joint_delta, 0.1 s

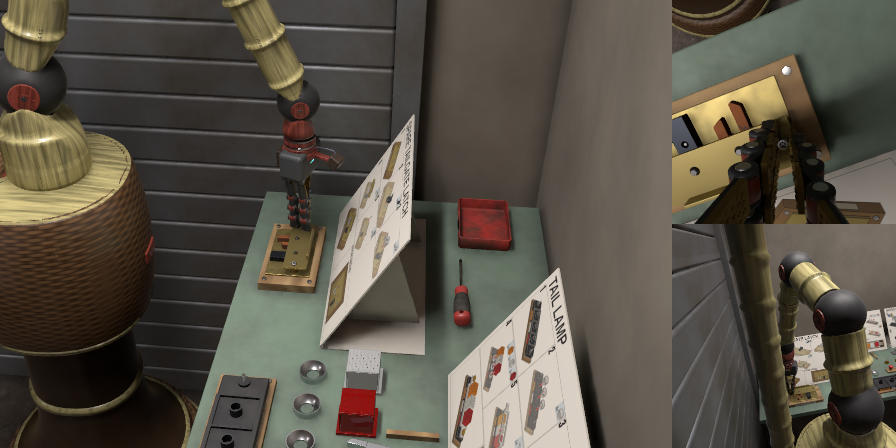R joints -10 18 40 99 0 23 -148, 510 86 64, 0 0 -100, 38 93 0, 10. Torso joints 260. Base. Camera 646 -1299 1078, -4 80 -59, 100 5 0

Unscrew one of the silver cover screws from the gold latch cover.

R500498499501500503476507 B500500500
